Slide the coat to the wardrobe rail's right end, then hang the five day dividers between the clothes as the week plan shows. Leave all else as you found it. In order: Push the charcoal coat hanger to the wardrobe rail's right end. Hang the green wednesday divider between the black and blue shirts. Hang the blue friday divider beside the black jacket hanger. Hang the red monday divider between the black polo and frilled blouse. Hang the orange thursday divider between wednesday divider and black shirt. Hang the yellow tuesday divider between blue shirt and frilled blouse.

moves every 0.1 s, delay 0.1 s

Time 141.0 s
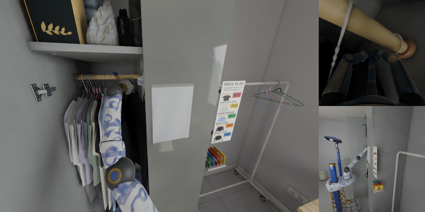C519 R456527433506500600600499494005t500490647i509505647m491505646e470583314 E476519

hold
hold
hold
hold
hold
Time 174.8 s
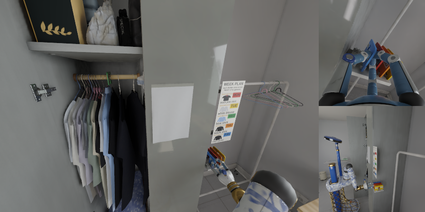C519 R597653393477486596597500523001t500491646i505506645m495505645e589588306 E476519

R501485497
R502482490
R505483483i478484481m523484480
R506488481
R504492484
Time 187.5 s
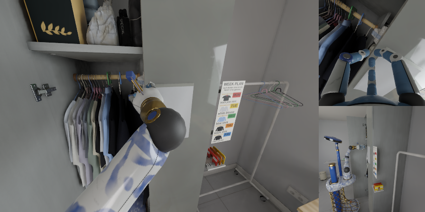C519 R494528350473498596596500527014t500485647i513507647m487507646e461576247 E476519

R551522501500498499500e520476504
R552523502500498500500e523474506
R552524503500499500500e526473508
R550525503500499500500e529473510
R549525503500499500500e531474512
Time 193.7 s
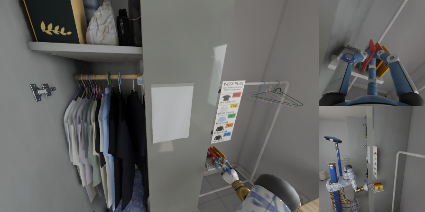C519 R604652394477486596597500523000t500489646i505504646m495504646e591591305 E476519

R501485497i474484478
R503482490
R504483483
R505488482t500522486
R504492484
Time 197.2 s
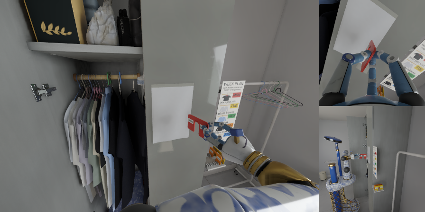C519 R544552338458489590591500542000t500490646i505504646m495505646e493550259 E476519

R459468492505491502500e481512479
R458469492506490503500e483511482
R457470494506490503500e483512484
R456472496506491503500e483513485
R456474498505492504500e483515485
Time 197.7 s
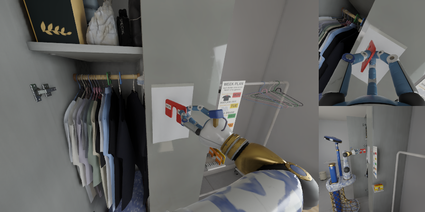C519 R520535335445479580582500557000t500490646i505504646m495505646e483557249 E476519

R456475500505493504500e483515486
R455477503505495503500e482517487
R455480505504497503500e481518488
R455482507503499503500e480519489
R454484510503500502500e480520492
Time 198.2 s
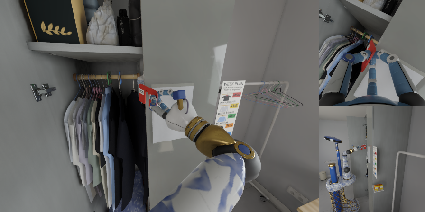C519 R496523337440470574578500563000t500490646i505504646m495505646e473567242 E476519

R454487512503502502500e479522495
R454488515503503502500e479523497
R453490517502505502500e478524500
R453493519501507501500e477526503
R452495522501508501500e476528507
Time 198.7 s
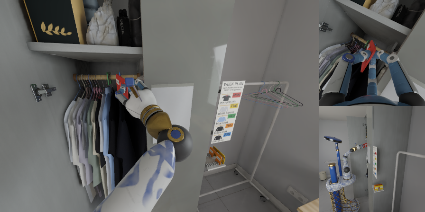C519 R470517346446466577582500557000t500490646i505504646m495505646e462579241 E476519

R452497525501509501500e477528510
R453499526500511501500e479527512
R453499527500512500500e481525514
R452500528500512500500e484521516
R453500528500512500500e488516516
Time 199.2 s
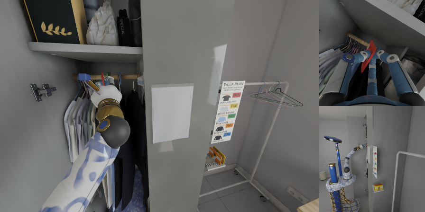C519 R445516360462466586591500541000t500490646i505504646m495505646e451592248 E476519

R457500526500511500500
R463500522501509500500
R474499516501507500500
R484499511501505500500
R493499505
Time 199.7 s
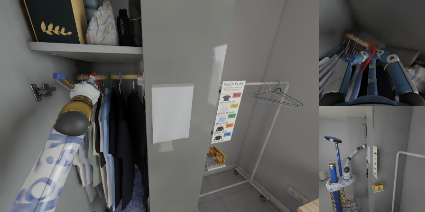C519 R428516371475466590596500526000t500490646i505504646m495505646e449593254 E476519

R498500502500501500500
hold
hold
R497496503503499501500
R494492506506499502500
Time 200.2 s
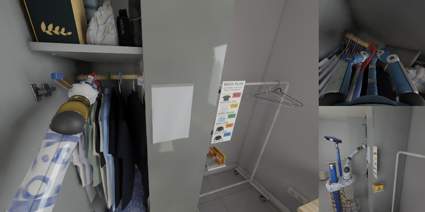C519 R426515372475464590597500526000t500490646i505504646m495505646e449594256 E476519

R491488513508499502500
R489484520509499502500
R489483529506499502500e501495537
R490483534e508485537
R491485534501500500500e511481534
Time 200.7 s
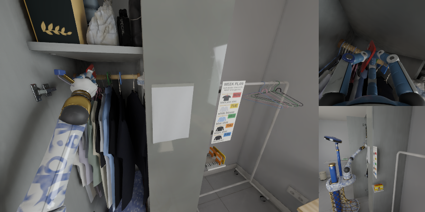C519 R421507384476454585596500527000t500490646i505504646m495505646e449591271 E476519

R492488533e513482533
R491490532e513487536
R491491531e514493541
R493495526498500499500
R494501519497500499500
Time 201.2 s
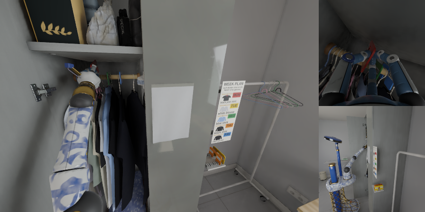C519 R417502401476454586596500527000t500490646i505504646m495505646e456585291 E476519

R496507512495500498500
R497511509493499497500
R499512507489499497500
R500513506485500496500
R500512505485501496500
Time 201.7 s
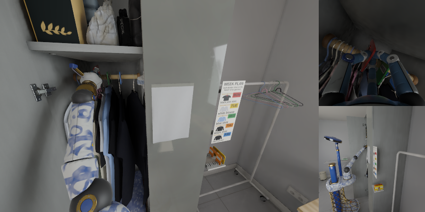C519 R415508406474471592596500527000t500490646i505504645m495505646e460582295 E476519

R500509504487501496500
R500505502492500498500
hold
R500500499
hold
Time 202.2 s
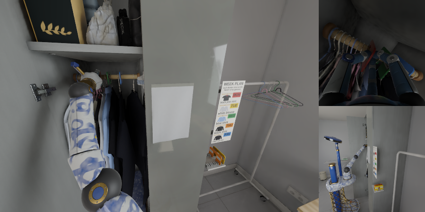C519 R415511407474483595596501527000t500490646i505504646m495505646e464578298 E476519

hold
Rt500517490i480487484m520487484
Rt500506497i493495496m507495496
Rt500499500i501500500m499500500
Rt500499500i501501500m499501500
Rt500499499i501501499m499501499
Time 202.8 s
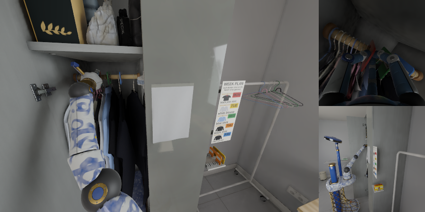C519 R415511407474483595596501527004t500487647i507505646m494505646e464578298 E476519

Rt500499499i502501499m499501499
Rt500497500i503501500m498501500
Rt500497500i502501500m498501500
R501500498t500499500i503501500m496502500
R502499492t500501500i503501501
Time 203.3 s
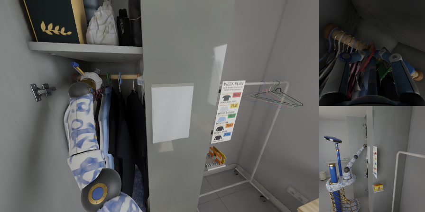C519 R415511407473483595596501527011t500484646i510507645m491507646e463578298 E476519

R505498482i503501501m496500501
R510498470
R515499461501501500500
R523501458502502501500e484507445
R531503459503503501500i501500500e488509445
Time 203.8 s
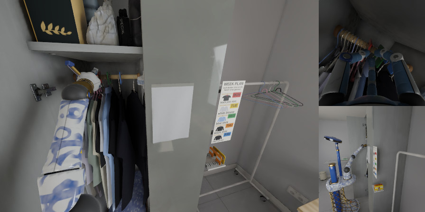C519 R422512391474481595596500527014t500485647i513508646m487507647e456580275 E476519

R538504462504505502500
R542505464504506502500
R544506466504506501500
R544506467505506501500e502510460
R544506467505507502500e501514465
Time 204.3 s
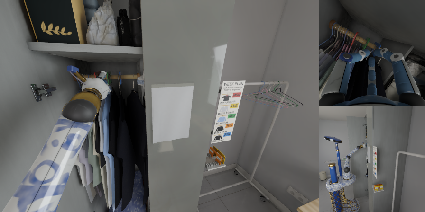C519 R443515371482473595598499518014t500485647i513508646m487507647e456583248 E476519

R544507469504506502500e502514468
R545508472504505501500e503512473
R545508476503505500500e502512478
R545509480502504500500e501511485
R546510483502503500500e500509490
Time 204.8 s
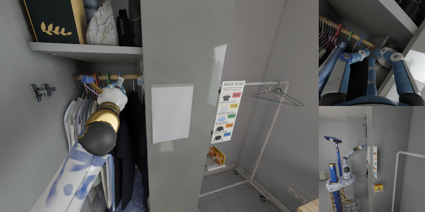C519 R467519356490466594599499510014t500485647i513508646m487507647e457590234 E476519

R548511488e500504495
R548512492e502497499
R548513496499500500500e504491502
R549514499498499500500e507484505
R550515504497499500500e511477509
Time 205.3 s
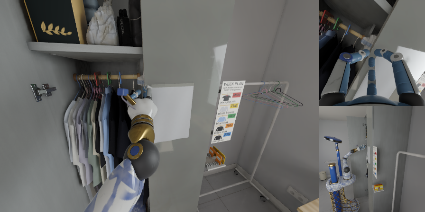C519 R493526351490467594599499510014t500485647i513508646m487507647e459587234 E476519

R551515508497498500500e515469512
R551516511496497499500e521463516
R552518513495496499500e527459519
R551520514495496499500e531459521
R550521514496497499500e534461522
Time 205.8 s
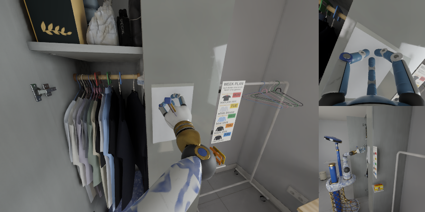C519 R520536357484474595599499517014t500485647i513508646m487507647e471567243 E476519

R548523513496497500500e536465522
R547525512496497500500e539469523
R545528511496498499500e540472523
R543530510496499499500e541475522
R542532509497499499500e542479522
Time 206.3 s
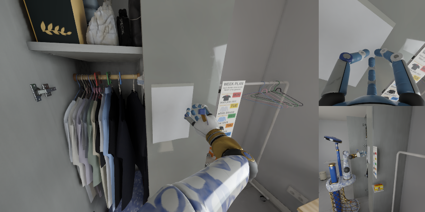C519 R545551363478481596598499522014t500485647i513508646m487507647e493551256 E476519

R541534508497499499500
R539537507
R537539506498500500500
R535541505498501500500
R535543504
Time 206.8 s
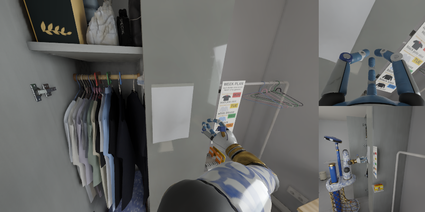C519 R565571366477484596597499523014t500485647i513508646m487507647e519544267 E476519

R533544504499501500500
R532545503498502500500
R532546503
R532546502
R533546502499502500500e553517514
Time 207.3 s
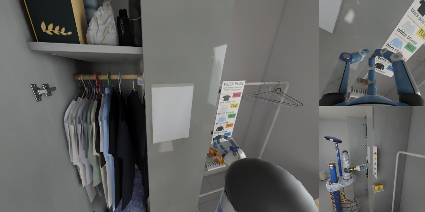C519 R583596367478484596598500522014t500485647i513508646m487507647e548547278 E476519

R532545502
R530545502499502499500
R531546503
R531546503498501500500
R531546502
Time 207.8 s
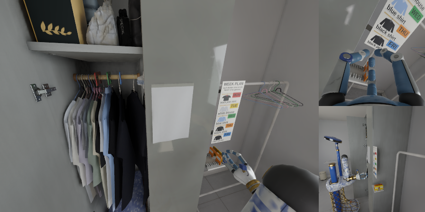C519 R600620369480485597598499520014t500485647i513508646m487507647e574562285 E476519

R529545504499502500500
R526543507
R519538513499502500500
R513533519
R507528524
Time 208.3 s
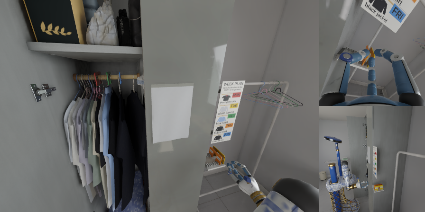C519 R612642374482486597598500518014t500485647i513508646m487507647e591580292 E476519

R502523526
R499515522
R498509516
R498504509
hold
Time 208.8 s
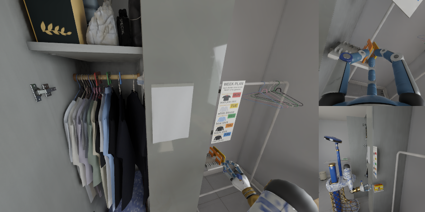C519 R613650384482486597598500518014t500485647i513508646m487507647e593588298 E476519

R500499501
hold
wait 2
R500502505t500497500i502501500m497502500
R501505511
R500506515i502501500
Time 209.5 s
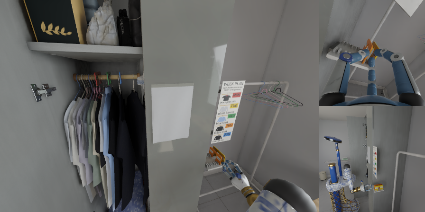C519 R613651386483486597598500517017t500483647i514508646m486508647e593590300 E476519

R499506516
R498503515
R497501513
R496501510
R496500508
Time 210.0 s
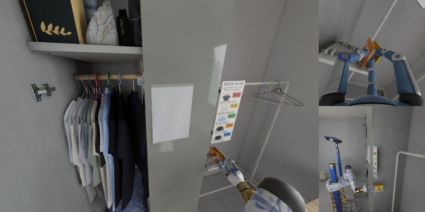C519 R612653394483486597598500518020t500482647i515509646m484509647e593593304 E476519

R498499505
R499499502
hold
hold
R499500501t500503500i498499500m503499500
Rt500505500i496498500m505498500
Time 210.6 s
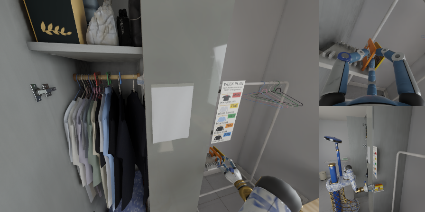C519 R611653396483486598598500517020t500482647i515509646m484509647e593592304 E476519

R500500501500499500500t500505500m505497500
R501500501499498500500t500505500i496498500m505497500
R501500501499497500500t500505500i496497500m505497500
R500500500500497500500t500500499i496497500m503498500
R501500500500497500500t500499499i495497499m500499499
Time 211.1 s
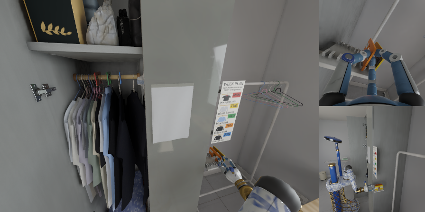C519 R611653396480487597598500521008t500488647i511507647m490507648e593593305 E476519

R501500500500498500500t500506497i495497497m506495496
R500500500t500517492i486492490m517490489
Rt500524487i479486483m525485481
Rt500524485i477484480m525483479
R500498500t500523486
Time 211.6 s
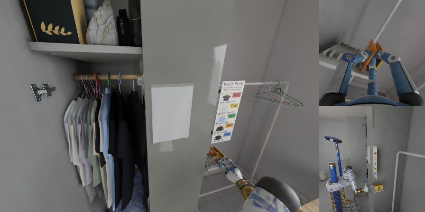C519 R612653396477487596597500523001t500490646i506506645m495506645e593594305 E476519

R500492499i478483481
R501485497m523482480
R503482490
R505483483
R505487481i477484480m525484479
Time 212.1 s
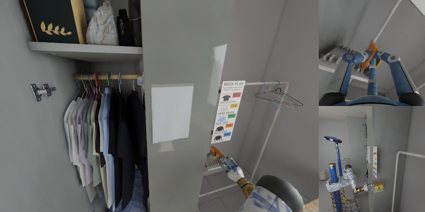C519 R612647393478487597597500523000t500490646i506505645m495505645e591588301 E476519

R504492484
R502496491
hold
hold
R500500501
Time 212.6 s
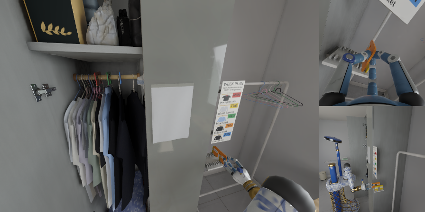C519 R614644388478487597597500523000t500490646i506505645m495505645e591586299 E476519

R501499499
R502497492
R503493484
R505488473
R506484464500499500500
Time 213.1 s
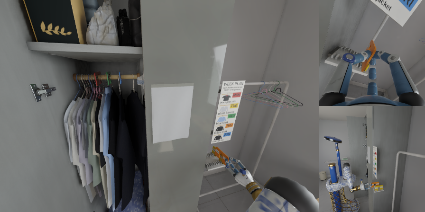C519 R615641381478487597597500522000t500491646i506505645m495505645e591582295 E476519

R502479460
R497475461500499500500
R491471466499499500500
R484467471498498500500
R476464477498497499500
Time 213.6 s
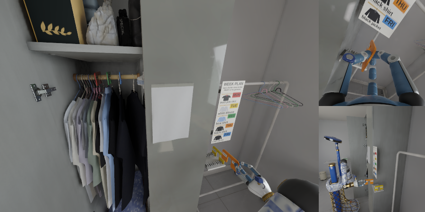C519 R612627362477489597597500524000t500491646i506505645m495505645e582568285 E476519

R471462481498497499500
R467461484498497499500
R464460486498497499500
R464459487498497500500
R464458486498497500500m524483479
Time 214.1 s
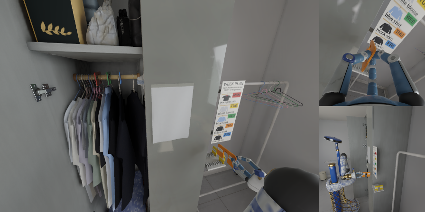C519 R594607353473494596596500527000t500491646i506505645m495505645e559551277 E476519

R463459486498497499500
R462459487498497499500
R462459488498496499500
R462460488499496500500
R461461488500495500500
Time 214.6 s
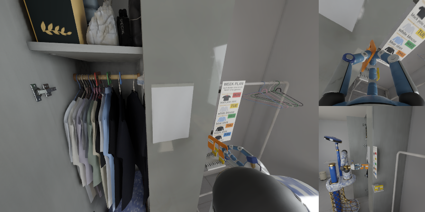C519 R574585345469499595595500531000t500490646i506505645m495505645e527543268 E476519

R461462488500495500500e450503491
R461463489501495500500
R460464490502495500500
R459464490502494501500
R459465491502493501500
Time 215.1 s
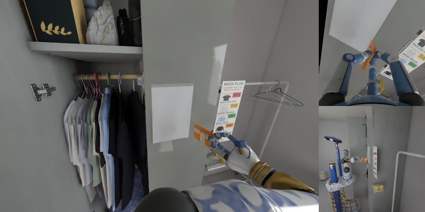C519 R553565340461498592592500539000t500490646i506505645m495505645e501547262 E476519

R459465492503493501500
R459466492504493502500
R458467492505492502500e477514477
R458467493505492502500e483514468
R458468494505492503500
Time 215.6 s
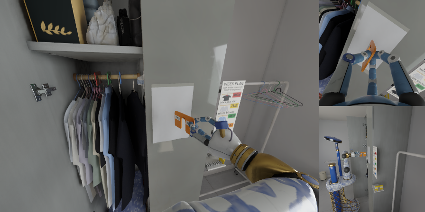C519 R529547336450491586586500550000t500490646i506505645m495505645e486555250 E476519

R457469495505493503500
R457471498505494503500
R457473501505494503500e484515487
R458475504505496504500e483515491
R459477508505498504500e483516492
